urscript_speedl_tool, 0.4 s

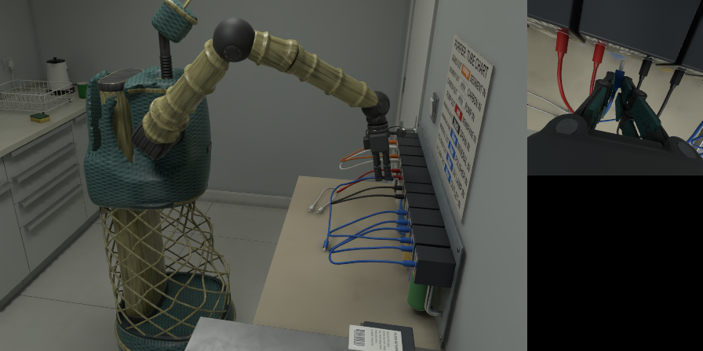R 389 627 1396, 19 98 -5, -21 -1 -98, 13. Base. Camera 1688, 0 41 91, 100 0 0

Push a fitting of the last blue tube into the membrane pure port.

speedl(in_tool([0.002, 0.001, 0.027, 0.00, 0.00, 0.00]), a=5)
rq_move(254)
set_base([0.000, 0.000, 0.000])
